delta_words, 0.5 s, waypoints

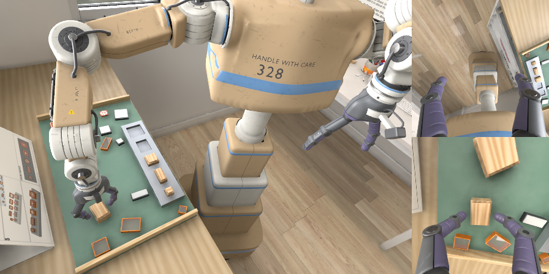R -210 724 330, 0 100 0, 74 0 67, 52, tips 0 -35 146, 0 34 146. L 362 381 362, 0 100 0, -100 0 -10, 126, tips 0 75 146, 0 -74 147. Base. Camera 767, 11 74 67, 99 -15 0

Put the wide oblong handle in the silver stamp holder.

R down 10 tipaway 0 close 4t500504500i500496500 L right 0
